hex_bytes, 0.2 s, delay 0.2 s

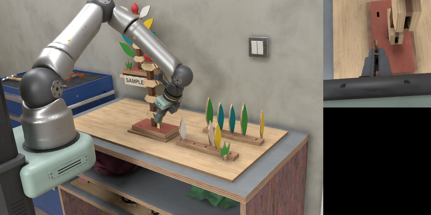R -53 501 1288, -44 82 37, 65 0 76, 5. Base. Camera 593, -3 33 94, 100 8 0

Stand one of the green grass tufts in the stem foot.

7C9803850800800800FFF800800800
